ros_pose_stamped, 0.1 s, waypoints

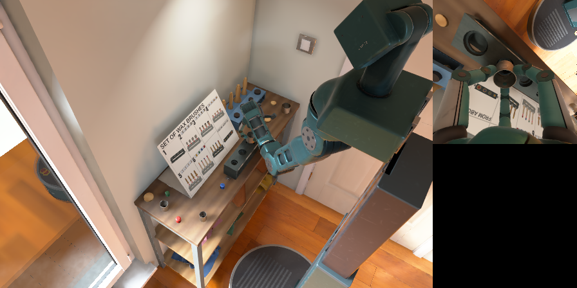R 448 -289 119, 0 0 -100, -25 97 0, 35, tips 0 -26 152, 22 13 152, -22 13 152. Base. Camera -23 588 1233, 39 -51 -77, -79 -62 1
pose: {position: {x: 0.4478, y: -0.2891, z: 0.1190}, orientation: {x: 0.126, y: -0.992, z: 0.001, w: 0.000}}
gripper: {position: 0.0349}
thumb: {thumb_x: 0.0000, thumb_y: -0.0261, thumb_z: 0.1516}
index: {index_x: 0.0224, index_y: 0.0129, index_z: 0.1522}
middle: {middle_x: -0.0220, middle_y: 0.0127, middle_z: 0.1519}
base: {forward: 0.0000, left: 0.0000, turn_left: 0.000}

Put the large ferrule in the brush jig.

pose: {position: {x: 0.4478, y: -0.2891, z: 0.0990}, orientation: {x: 0.127, y: -0.992, z: -0.001, w: 0.002}}
gripper: {position: 0.0202}
thumb: {thumb_x: 0.0000, thumb_y: -0.0017, thumb_z: 0.1396}
index: {index_x: -0.0087, index_y: -0.0056, index_z: 0.1321}
middle: {middle_x: 0.0087, middle_y: -0.0046, middle_z: 0.1320}
